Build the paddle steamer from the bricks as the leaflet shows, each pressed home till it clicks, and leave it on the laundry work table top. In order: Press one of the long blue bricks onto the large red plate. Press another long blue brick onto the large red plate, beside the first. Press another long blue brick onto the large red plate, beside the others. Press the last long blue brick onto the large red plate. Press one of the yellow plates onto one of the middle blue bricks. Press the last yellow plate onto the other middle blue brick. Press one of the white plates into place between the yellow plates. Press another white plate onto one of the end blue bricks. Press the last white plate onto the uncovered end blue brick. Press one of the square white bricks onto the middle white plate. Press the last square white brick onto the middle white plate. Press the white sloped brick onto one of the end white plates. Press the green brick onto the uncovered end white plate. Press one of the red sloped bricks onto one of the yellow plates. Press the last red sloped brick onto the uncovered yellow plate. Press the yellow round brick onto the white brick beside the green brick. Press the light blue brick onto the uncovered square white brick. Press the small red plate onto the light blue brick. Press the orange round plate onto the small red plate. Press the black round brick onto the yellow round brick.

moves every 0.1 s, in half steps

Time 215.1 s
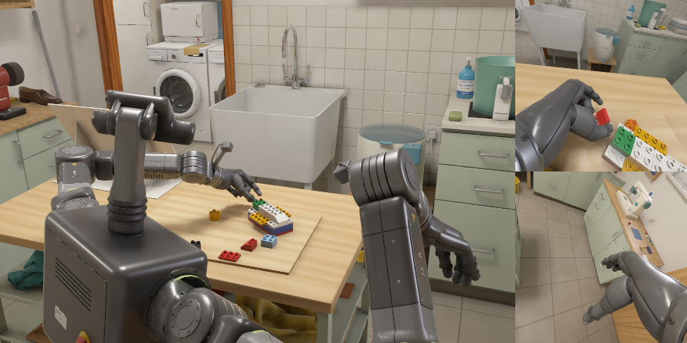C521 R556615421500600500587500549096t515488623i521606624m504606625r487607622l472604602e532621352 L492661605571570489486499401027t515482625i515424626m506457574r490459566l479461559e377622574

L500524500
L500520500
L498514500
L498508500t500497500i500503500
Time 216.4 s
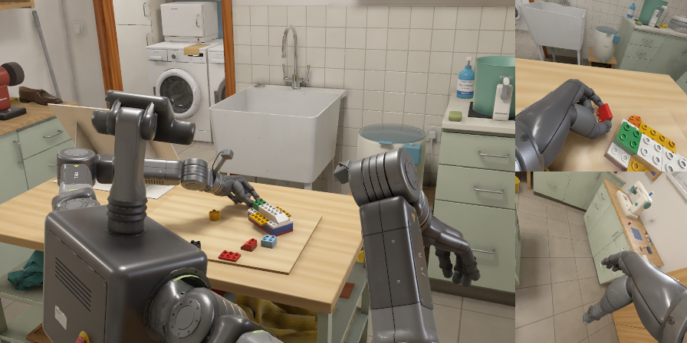C521 R556615421500600500587500549096t515488623i521606624m504606625r487607622l472604602e532621352 L492665605571570489486499401015t515474624i515433625m506457572r490459564l479461558e377624574

Lt501485496m500500497r500500497
Lt501485496i502515496m500500497r500500497l501499498
Lm500500497l500500498
Lm500500497r500500497l500500498
Lm500500497l500500498
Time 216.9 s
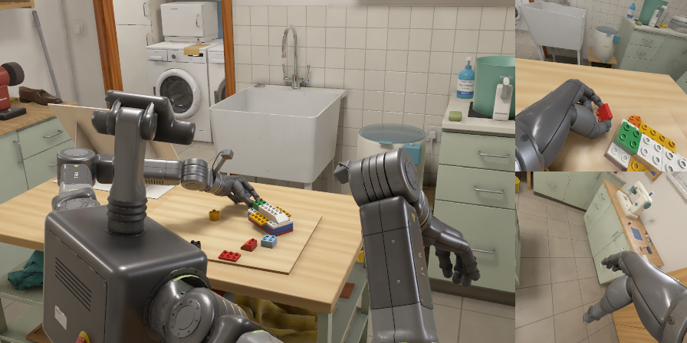C521 R556615421500600500587500549096t515488623i521606624m504606625r487607622l472604602e532621352 L492665605571570489486499401014t515474624i515433625m506457568r490460560l479460554e377624574

L498496498m500500497r500499497l500499498
L498482498
L498466498502500502500m500500497l500499498
L498446496503500510500m500499498r499499498
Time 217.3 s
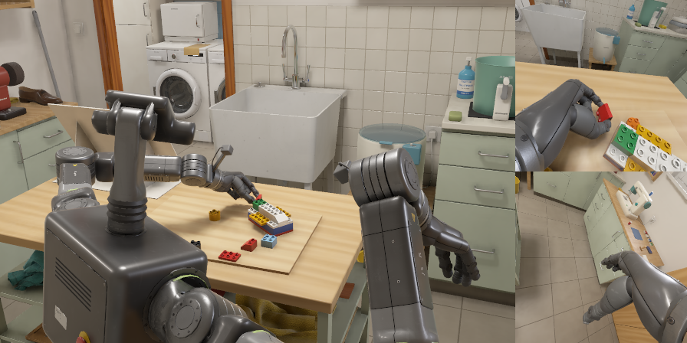C521 R556615421500600500587500549096t515488623i521606624m504606625r487607622l472604602e532621352 L492662605570570490486500401014t515474624i515433625m506457565r490459557l479459552e377623574

L497434492504500522500e514462503
L492434479505500534500
L486442465506500544500
L479456456505500550500
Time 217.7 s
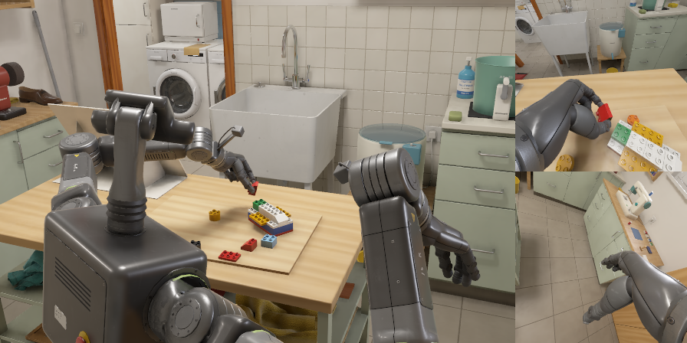C521 R556615421500600500587500549096t515488623i521606624m504606625r487607622l472604602e532621352 L489649600549587493486500401015t515474624i515433625m506456563r490458556l478459551e382615575

L477468452507500550500
L477480450507500550500
L477486452507500550500
L477492452507500550500e558450494
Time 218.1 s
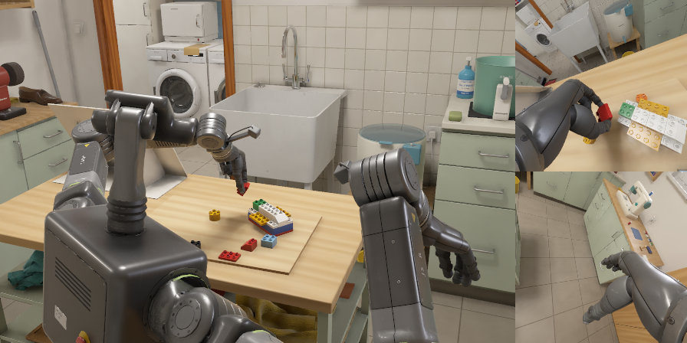C521 R556615421500600500587500549096t515488623i521606624m504606625r487607622l472604602e532621352 L483645590516599498486500401015t515474624i515433625m506456563r490458556l478459551e391606575

L477498452507500550500e561454492
L479502454507500550500e563462492
L479506454507500550500e567466489
L479512454507500550500e568456481
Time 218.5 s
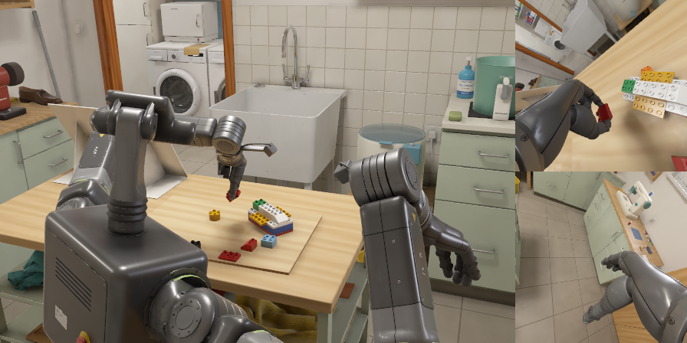C521 R556615421500600500587500549096t515488623i521606624m504606625r487607622l472604602e532621352 L477646580480598504486501401015t515474624i515433625m506456563r490458556l478459551e404597573

L479522454507500550500e571446471
L480530458507500550500e577446464
L480538462507500548500e583458461
L485550469507500546500e584486471
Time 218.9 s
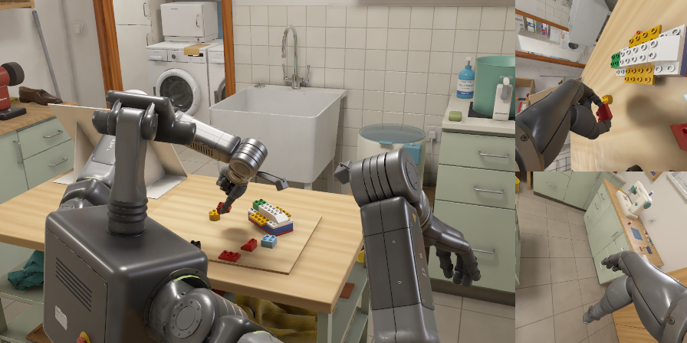C521 R556615420500600500587500549096t515488623i521606624m504606625r487607622l472604602e532621353 L472653572447584509485501401015t515474624i515433625m506456563r490458556l478459551e420587566

L490556479504500540500e579512482
L495554490503500530500
L496548496502500520500
L498536498
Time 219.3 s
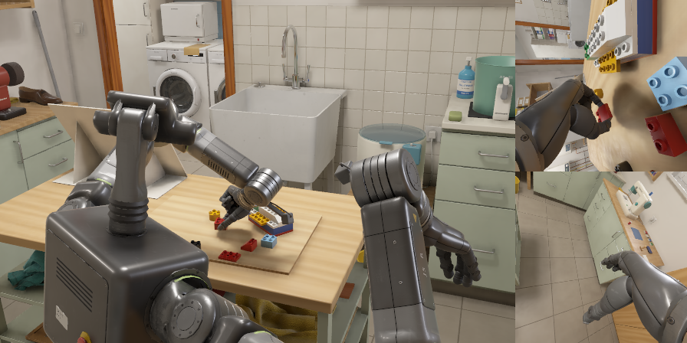C521 R557615421500600500587500549096t515488623i521606624m504606625r487607622l472604602e532621353 L471664570431571510485500401015t515474624i515433625m506456563r490458556l478459551e434591564

L498522498500500502500
L498512500
L498508500
L498504500
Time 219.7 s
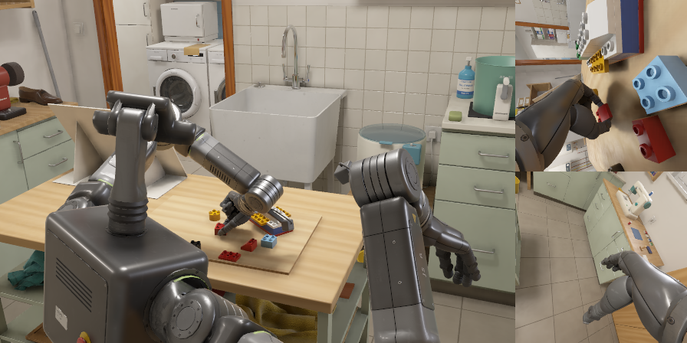C521 R556615421500600500587500549096t515488623i521606624m504606625r487607622l472604602e532621353 L471667570431571510485500401015t515474624i515433625m506456563r490458556l478459551e436593564

L498502500
L498502500
Lt501489498i502512497m500499499r500499500
Lt500496499i500504499m500500499
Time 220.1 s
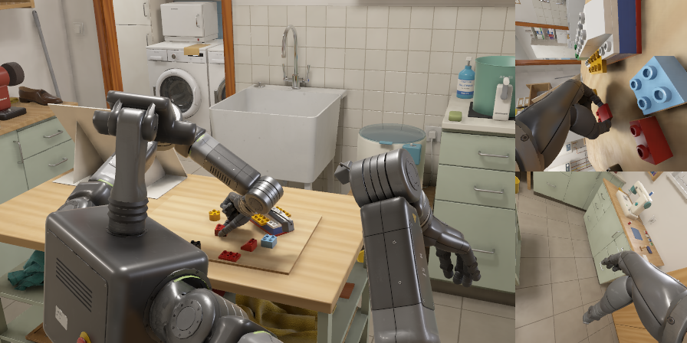C521 R556615421500600500587500549096t515488623i521606624m504606625r487607622l472604602e532621353 L471667570431571510485500401015t515474624i515433625m506455563r490458556l478459551e436593564

Lt500501500i500499500m500501500r500501500
Lt500501500i500499500m500501501r500501500
Lt500501500i500498500
Lt500502500i500498500
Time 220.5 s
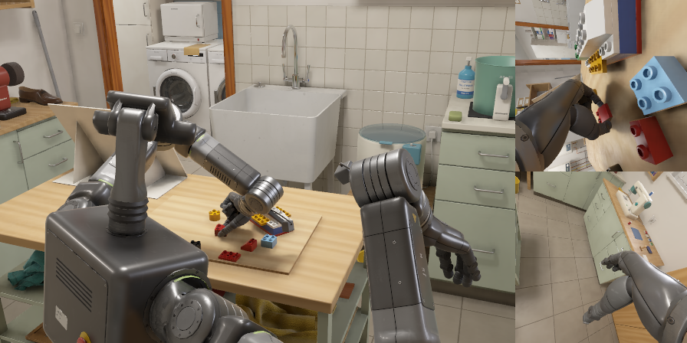C521 R556615421500600500587500549096t515488623i521606624m504606625r487607622l472604602e532621353 L471667570431571510485500401018t515476624i515430626m506456563r490459556l478459551e436593564

Lt500505500i500494500m500500502r500500501l500501501
Lt500506500i500494500m500500506r500501502l501502503
Lm500501507r500501506l501501505
Lm500500506r500501504
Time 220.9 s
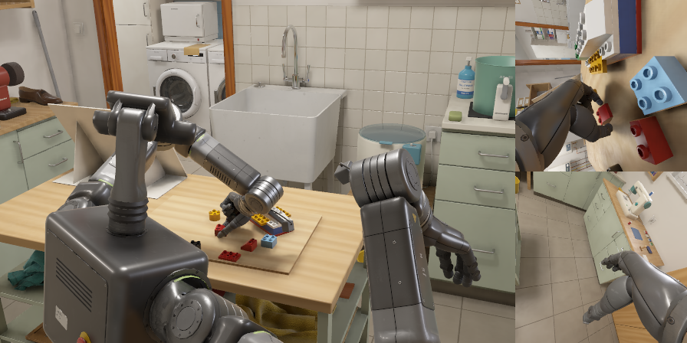C521 R556615421500600500587500549096t515488623i521606624m504606625r487607622l472604602e532621353 L471667570431571510485500401026t515482624i515424626m506457570r490460561l479461555e436593564

Lm500500504r500500503l500500502
Lm500500503r500500502l500500502
Lm500500502r500500502
Lr500500502l500500502
Lr500500502l500500502
Lr500500502
Lr500500502
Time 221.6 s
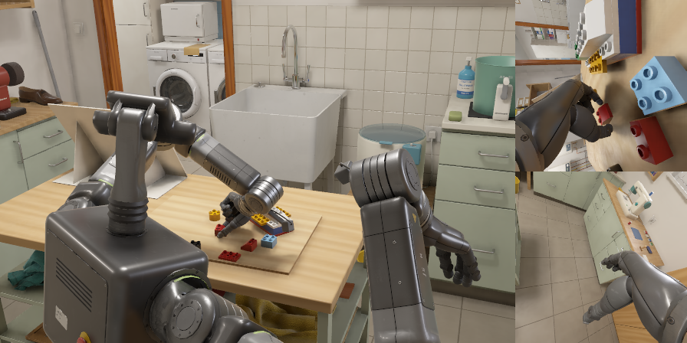C521 R556615421500600500587500549096t515488623i521606624m504606625r487607622l472604602e532621353 L471667570431571510485500401027t515482624i515424626m506457574r490460565l478461559e436593564

L496496500
L496482500
L498468500500500498500
L496462500499500488500
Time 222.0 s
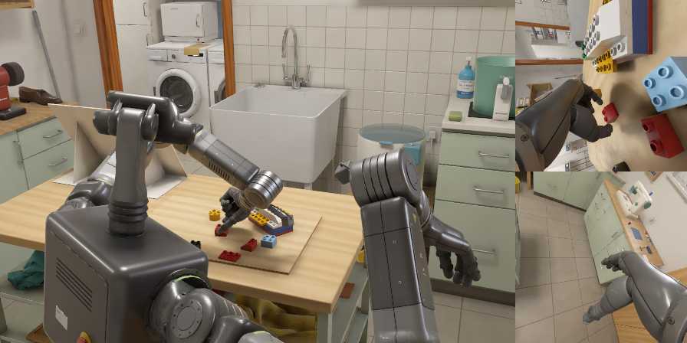C521 R556615421500600500587500549096t515488623i521606624m504606625r487607622l472604602e532621353 L471663570432572510485500401027t515482624i515424626m506457574r490460566l478461559e435592564

L494466501496500476500
L492472501494500462500e429480515
L490476503493500454500e417488518
L490480501493500450500e409496519
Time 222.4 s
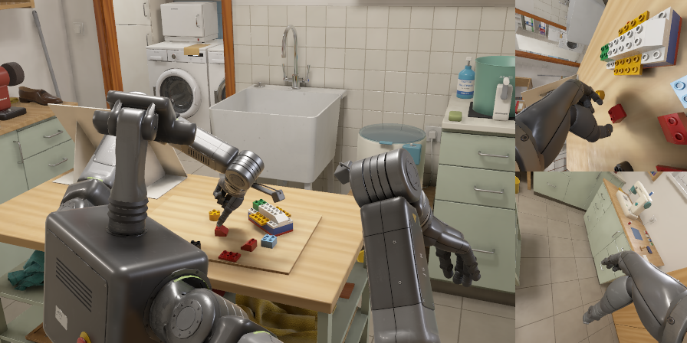C521 R556615421500600500587500549096t515488623i521606624m504606625r487607622l472604602e532621353 L471658570455589507485500401027t515482624i515424626m506457574r490460566l478461559e421588567

L490482501493500450500
L490486501493500452500
L490486503494500458500
L488488503495500466500
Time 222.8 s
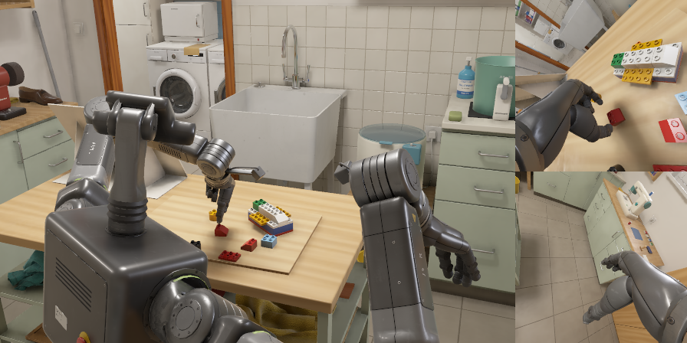C521 R556615421500600500587500549096t515488623i521606624m504606625r487607622l472604602e532621353 L470656570486599503485501401027t515482624i515424626m506457574r490460566l478461559e402591571

L488492501495500472500
L490496501496500480500
L492498503497500486500
hold
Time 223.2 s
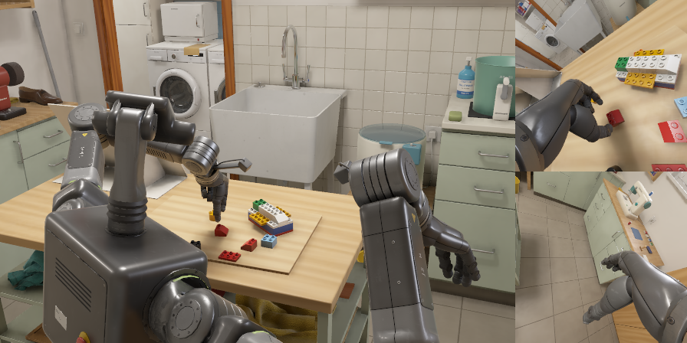C521 R556615421500600500587500549096t515488623i521606624m504606625r487607622l472604602e532621353 L469655570500600500485500401027t515482624i515424626m506457574r490460566l478461559e392595572

hold
hold
hold
hold
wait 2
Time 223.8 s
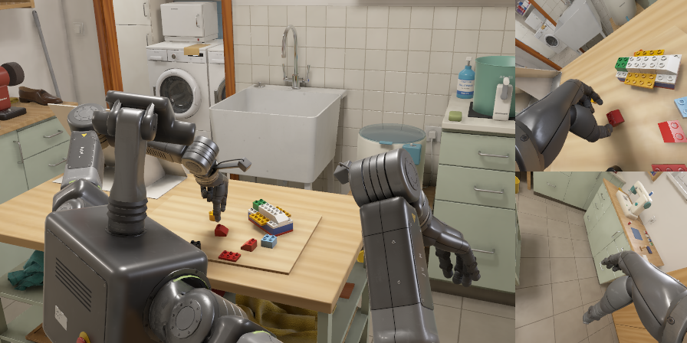C521 R556615421500600500587500549096t515488623i521606624m504606625r487607622l472604602e532621353 L469655570500600500485500401027t515482624i515424626m506457574r490460566l478461559e391596572

L496488500t500499500i500502500
L492482501
L492506501500498498500i500501500
L494536499e504510504
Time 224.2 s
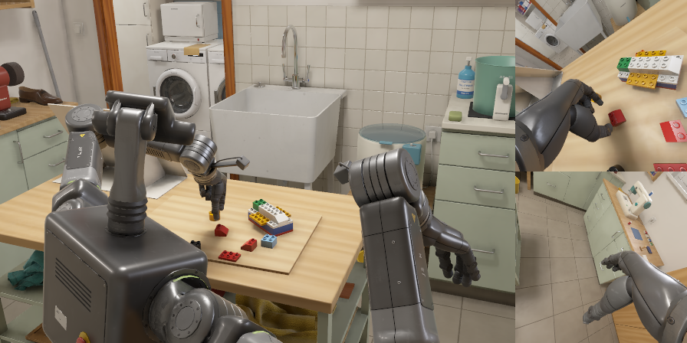C521 R556615420500600500587500549096t515488623i521606624m504606625r487607622l472604602e532621353 L468656570500600500486500401026t515482624i515425626m506457574r490460566l478461559e390596571

L498540500
L500526500
L498512500
hold
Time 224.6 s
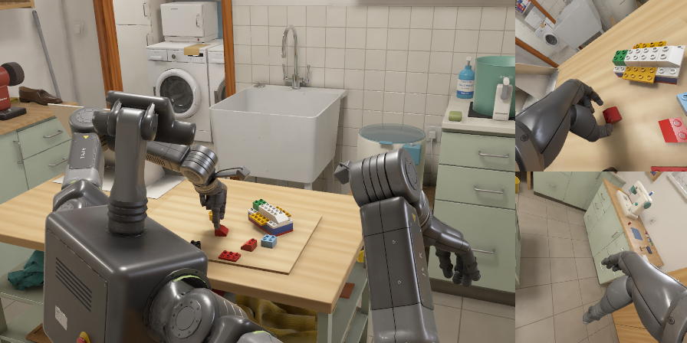C521 R556615421500600500587500549096t515488623i521606624m504606625r487607622l472604602e532621353 L468661570500600500486500401026t515482624i515425626m506457574r490460566l478461559e391598572

hold
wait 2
L498508498
L498520498
L498524500500500502500
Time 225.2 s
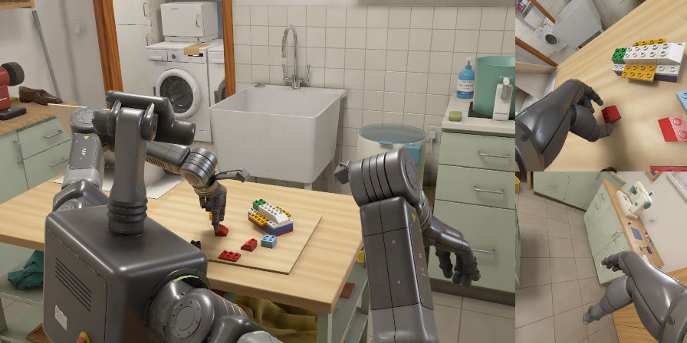C521 R556615421500600500587500549096t515488623i521606624m504606625r487607622l472604602e532621353 L468663570500600500486500401026t515482624i515425626m506457574r490460566l478461559e391599573

L498518500t500497500i500504500
L500508500t500495500i500506500
Lt500495500i500506500
Lt500495500i500506500
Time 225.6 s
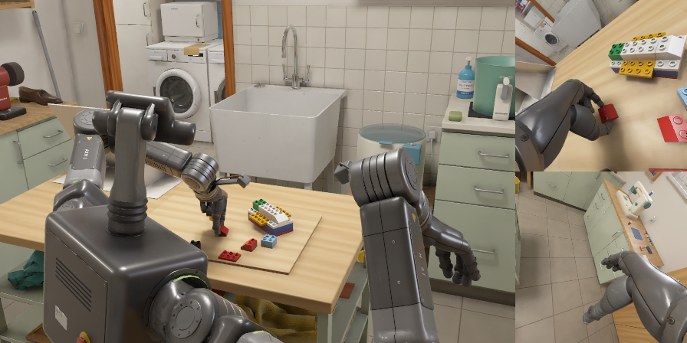C521 R556615421500600500587500549096t515488623i521606624m504606625r487607622l472604602e532621353 L468665570499600500486500401019t515477624i515430626m506457574r490460566l478461559e392599573

Lt500496500i500506500
Lt500500499i500502500
Lt501492498i501509497m500500499r500500499
Lt501484496i502516495m500500497r500500497l501500498
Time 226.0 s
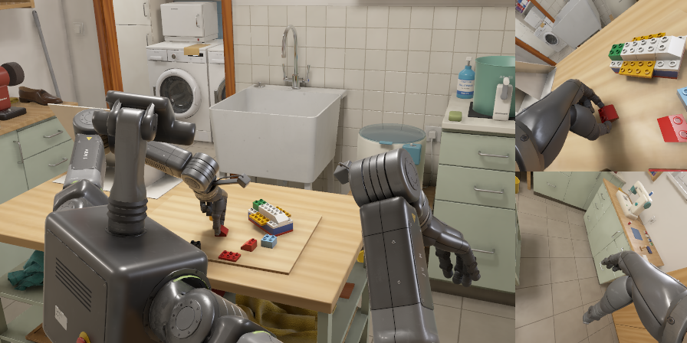C521 R556615421500600500587500549096t515488623i521606624m504606625r487607622l472604602e532621353 L468665570499600500486500401016t515476624i515433626m506457574r490460566l478461559e392599573

Lt502478494i503521493
Lt502478494m500500497r500500497l501499497
Lt502478494m500500497r500500497
Lm500500497r500500497l500500498
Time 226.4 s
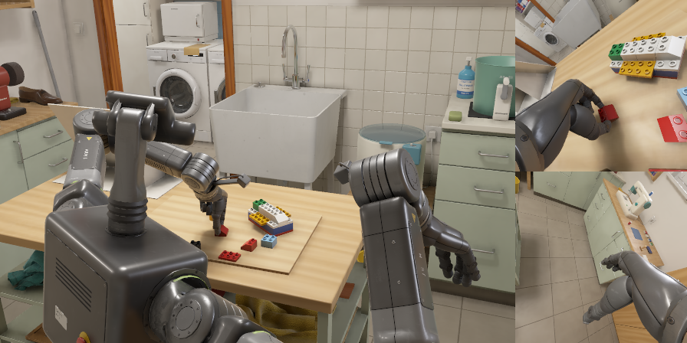C521 R556615421500600500587500549096t515488623i521606624m504606625r487607622l472604602e532621353 L468665570499600500486500401014t515475624i515434625m506456570r490460562l479460556e392599573

Lm500500497r500500497l500500498
L498496500
L498478500m500500497r500499497l500499498
L500456500500498500500
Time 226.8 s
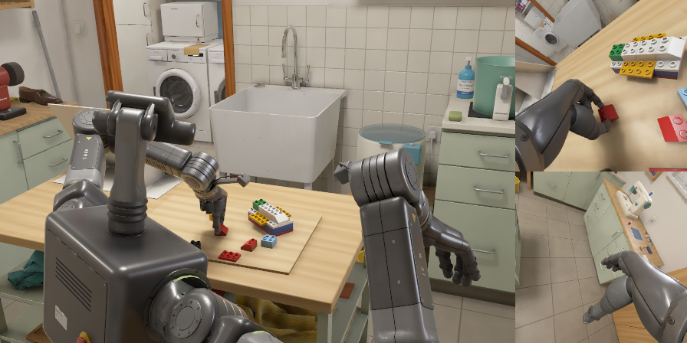C521 R556615421500600500587500549096t515488623i521606624m504606625r487607622l472604602e532621353 L468664570500600500486500401014t515475624i515434625m507456566r490460559l479459554e392599573

L508432503500490500500m500500497r500499498l500499498e505468489
L521420508500482500500e526452483
L556426520502466500500e573446483
L590448533502454500500m500498499r500499499l500500499e619454480
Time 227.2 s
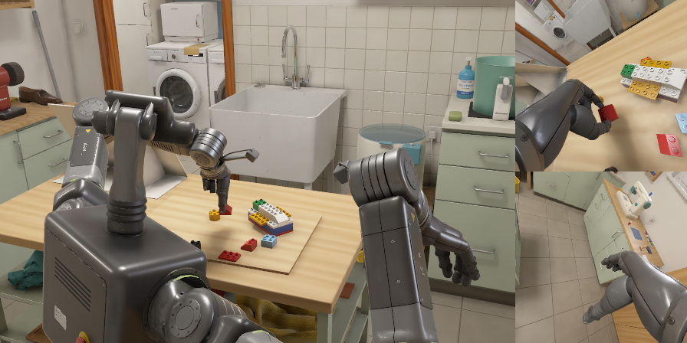C521 R556615421500600500587500549096t515488623i521606624m504606625r487607622l472604602e532621352 L471650572500600500496500400014t515475624i515434625m507456563r490459557l478458552e399590570

L613472541500446500500e646470475
L615488543500444500500e650490469
L605498540502450500500r499499499e637508466
L590506535502458500500e617522466
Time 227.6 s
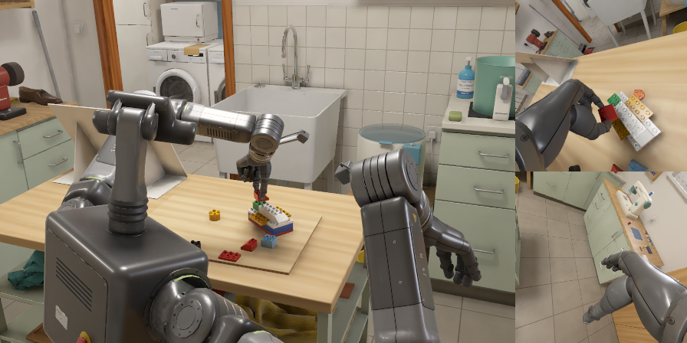C521 R557615421500600500587500549096t515488623i521606624m504606625r487607622l472604602e532621352 L498645581499600500538501408015t515475624i515434625m507455562r490458556l478459551e429587564

L563518528502470500500e588528473
L538528518502480498500
L517528510502490498500
L503520506
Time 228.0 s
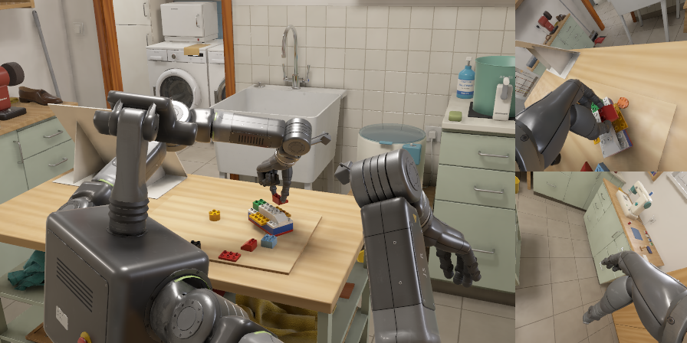C521 R557615421500600500587500549096t515488623i521606624m504606625r487607622l472604602e532621353 L508651585499600500553501415015t515475624i515434625m507455562r490457556l478458551e443593560

L496510502
hold
hold
hold
hold
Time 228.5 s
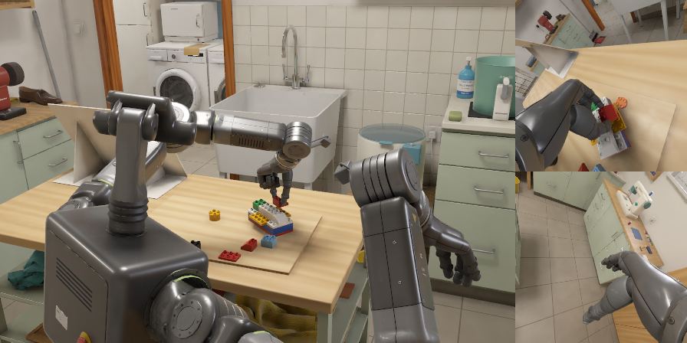C521 R556615421500600500587500549096t515488623i521606624m504606625r487607622l472604602e532621353 L508652585499600501553501415015t515475624i515434625m507455562r490457556l478458551e443594560

hold
hold
hold
L496496500
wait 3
L496504498498498498500
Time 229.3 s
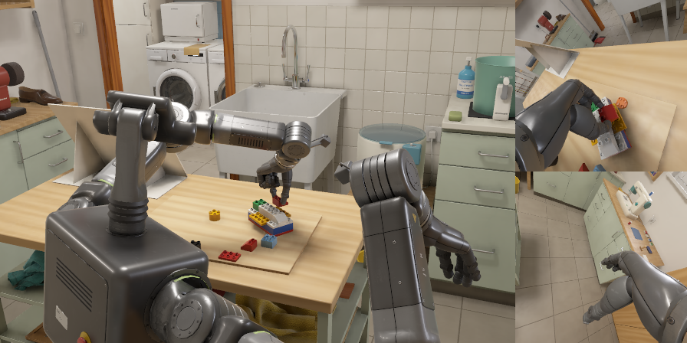C521 R556615421500600500587500549096t515488623i521606624m504606625r487607622l472604602e532621353 L508652585499600501553501415015t515475624i515434625m507455562r490457556l478458551e443593560

L494510499
L494516499
L496516498
L496514498
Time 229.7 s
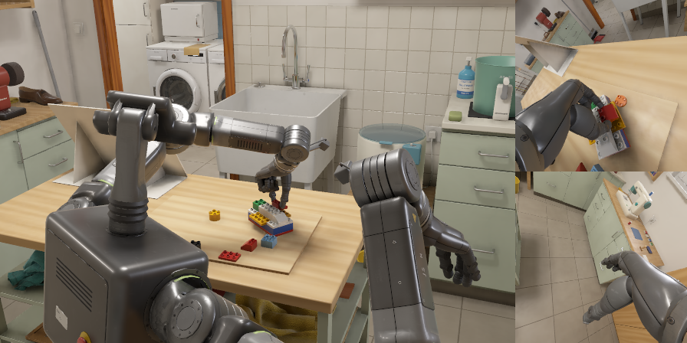C521 R556615421500600500587500549096t515488623i521606624m504606625r487607622l472604602e532621353 L507655585500600500553500415015t515475624i515434625m507455562r490457556l478458551e443595561

L496510498
hold
hold
hold
hold
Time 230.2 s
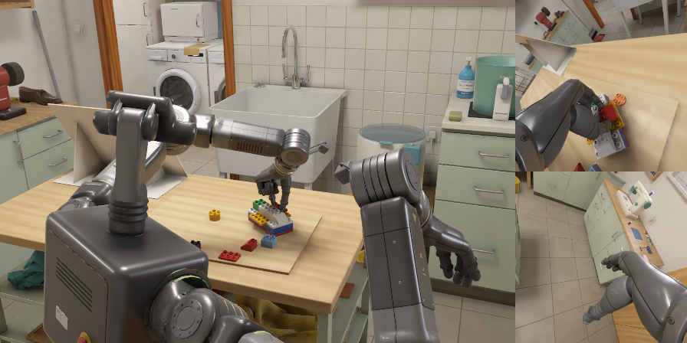C521 R556615421500600500587500549096t515488623i521606624m504606625r487607622l472604602e532621353 L507656584500600500554500416015t515475624i515434625m507455562r490457556l478458551e443595562

hold
L496504500t502473491i505525490
L496510500t502472491i505526490
L496516500t502471490i503527489
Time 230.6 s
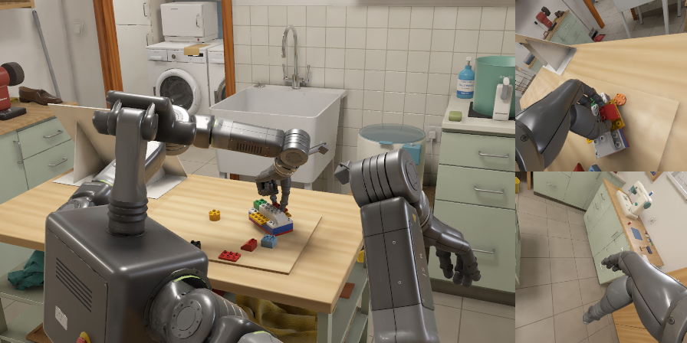C521 R556615420500600501587500549096t515488623i521606624m504606625r487607622l472604602e532621353 L507657584500600500554500416015t516474624i519434625m507454563r490457556l478458551e442596562

L498522500
L496522500
L496518498
L496520498
hold
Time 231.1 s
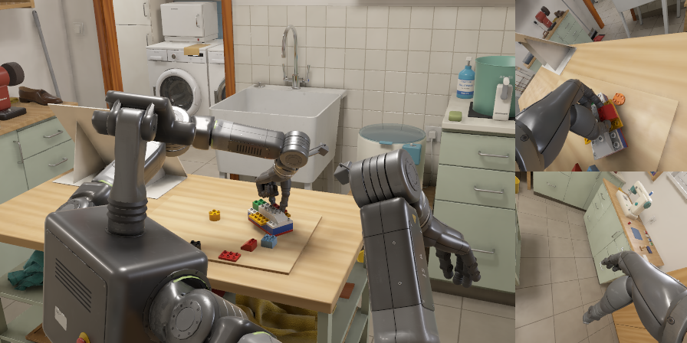C521 R556615420500600500587500549096t515488623i521606624m504606625r487607622l472604602e532621353 L507658584501600501554500416014t514474624i515434625m507454563r490457556l478458551e443597562

L496522500
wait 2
L496510500t501486496i502515496
L496500500t499500500i500501500
L496498498t500501500i500499500
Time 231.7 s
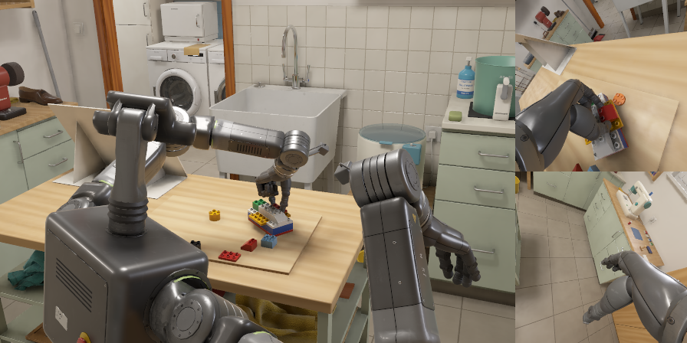C521 R556615421500600500587500549096t515488623i521606624m504606625r487607622l472604602e532621353 L507658584500600500554500416017t514476624i515433625m507454563r490457556l478458551e442597562

L496498498t500501500i500498500
L496496498t500501500i500498500
L496492498t500502500i500498500
L496480500t500503500i500496500m500501504r500500503l500501503
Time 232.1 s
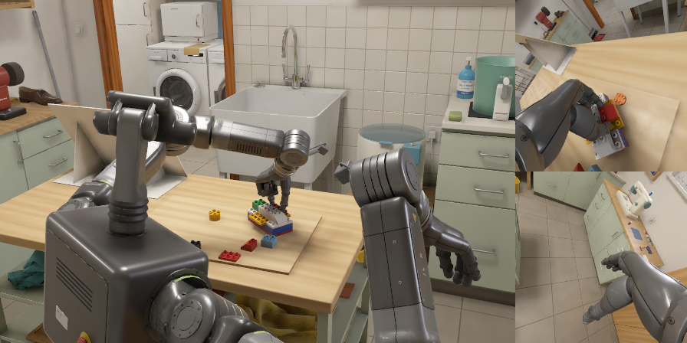C521 R556615421500600500587500549096t515488623i521606624m504606625r487607622l472604602e532621353 L507657584500600500554500416020t514477624i515431625m507454563r490457556l478458551e442596562

L496466498500502500500m500501506r500501504
L490454485500512500500t500503500i500496500m500500506r500502507l501503504
L480450466500526500500m500500506l501501505
L468464445500544500500t501501500m500501505r500499503e441464510
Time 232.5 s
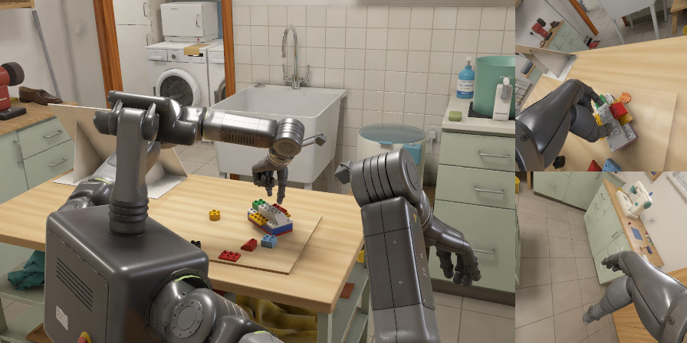C521 R557615421500600500587500549096t515488623i521606624m504606625r487607622l472604602e532621353 L505649581500600500545500411025t514481624i515426625m507455570r490459563l478461556e438591562

L459486430500558500500m500501504r500500502l500499503e429470515
L456496424498566500500r500500502l500500502e429478515
L458498426498566500500
L458500426498566500500r500501501
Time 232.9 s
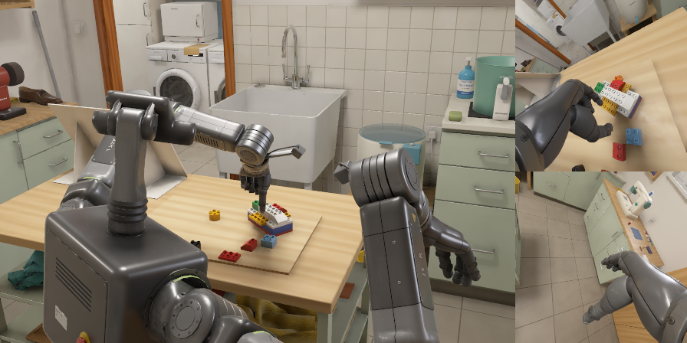C521 R556615420500600500587500549096t515488623i521606624m504606625r487607622l472604602e532621353 L497647565500600500501500400025t515481624i515426625m507456574r490459565l478461559e423586565

L458504424498566500500r500501501l501500500
L461518432500558500500
L468534443500548500500e465514514
L481548468498528500500e483516512
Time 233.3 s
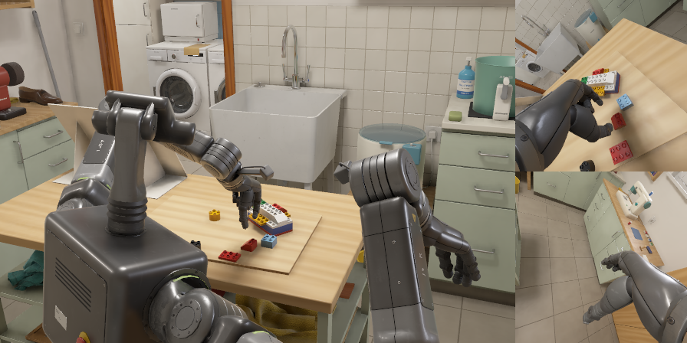C521 R556615420500600500587500549096t515488623i521606624m504606625r487607622l472604602e532621352 L488652550500600501457501410025t515481624i515426625m507456574r490460566l479461559e412588569

L493552489
L498542500
L498524502
L498510502
